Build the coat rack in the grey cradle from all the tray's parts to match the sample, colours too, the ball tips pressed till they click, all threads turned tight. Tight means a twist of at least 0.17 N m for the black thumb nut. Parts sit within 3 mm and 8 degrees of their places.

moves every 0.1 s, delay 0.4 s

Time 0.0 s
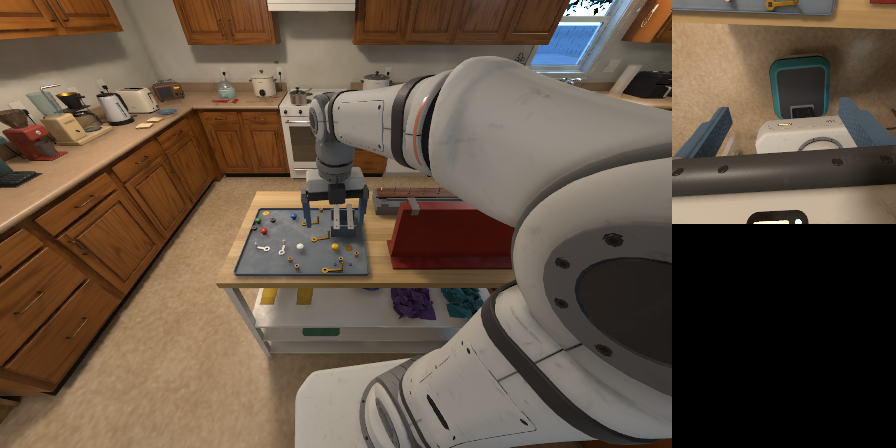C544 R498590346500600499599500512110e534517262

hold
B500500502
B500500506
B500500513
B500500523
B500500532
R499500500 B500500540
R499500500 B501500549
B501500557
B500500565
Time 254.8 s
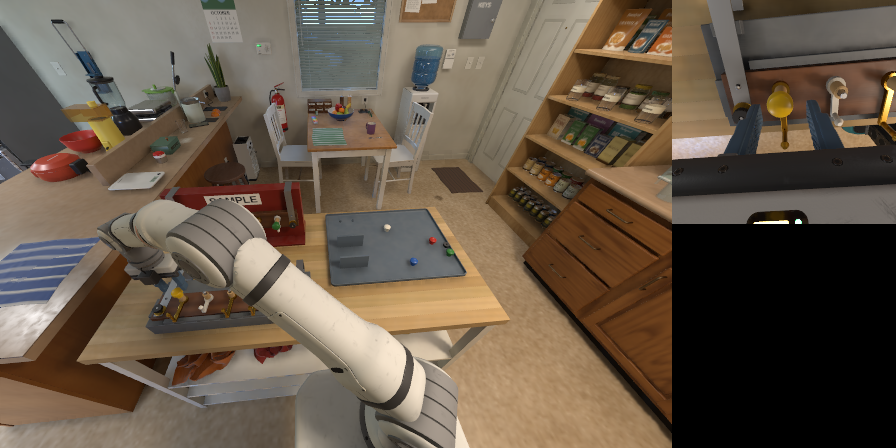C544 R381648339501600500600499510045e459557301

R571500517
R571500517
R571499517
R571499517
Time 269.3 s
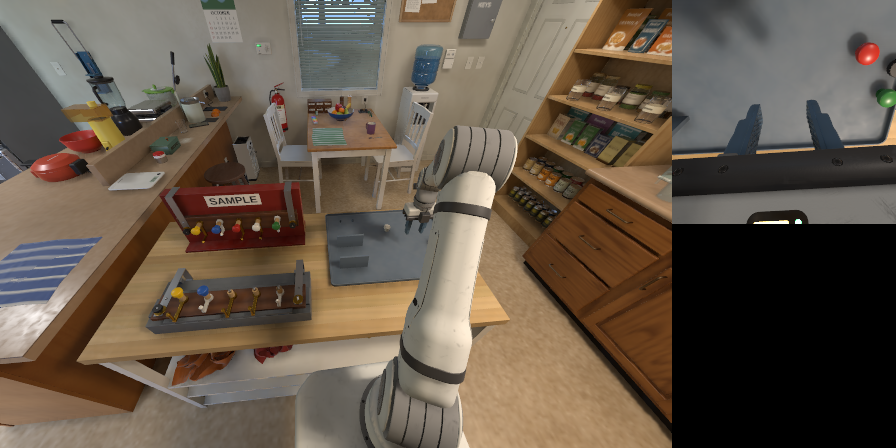C544 R574654403499600499599501511045e551542331

R519510509
R508504504
hold
hold
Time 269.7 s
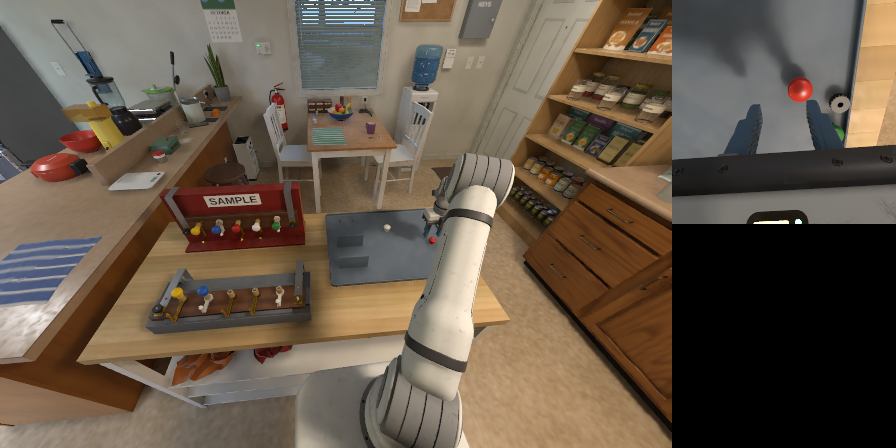C544 R599669412499600499599501511045e565559341

hold
hold
hold
R499500500
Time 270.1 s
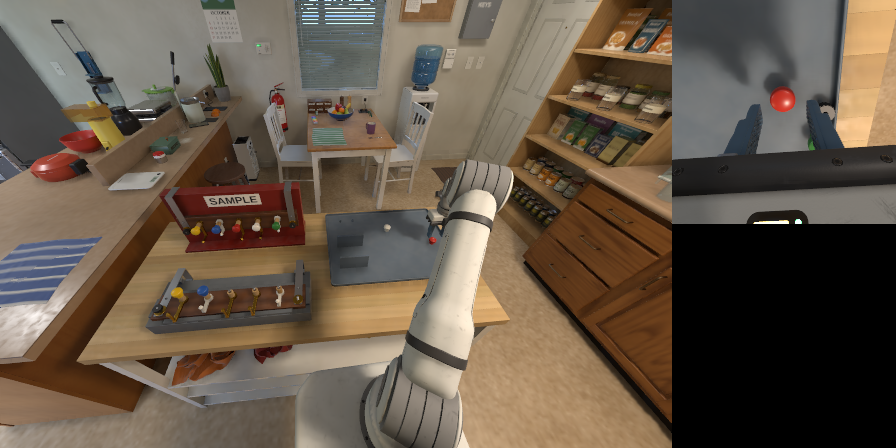C544 R603670413500600499599500511045e568563343

hold
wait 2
R500505500500500500494
R500511500
R500518500
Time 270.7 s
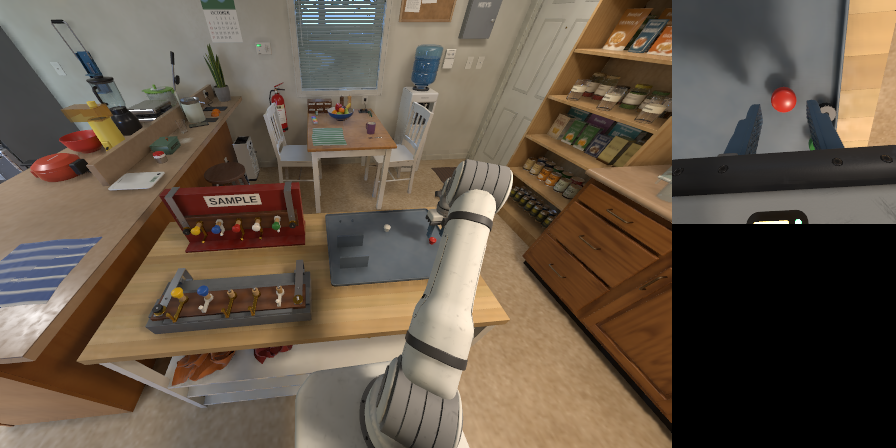C544 R602670413500600499599500511045e568563343

R500521500
R500518500
R500511500
hold
hold
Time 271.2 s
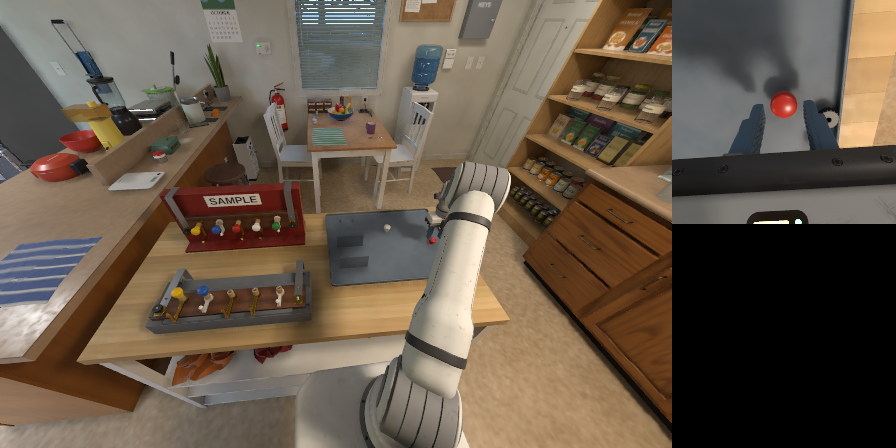C544 R602674413500600499599500511039e568565344

hold
R500500500500500500461
hold
hold
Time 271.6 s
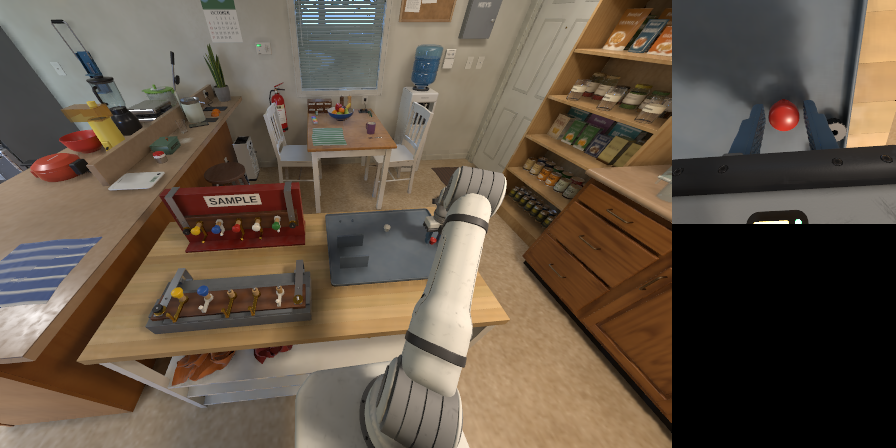C544 R602680413500600499599500511039e569568345

hold
hold
hold
R499497500
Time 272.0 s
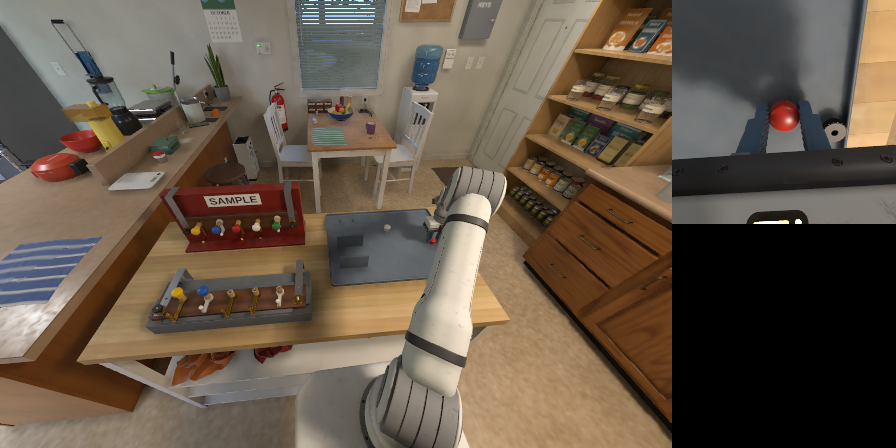C544 R602680413500600499599500511029e569568345

R498491499
R491481496
R479469491
R464459486
R453454481
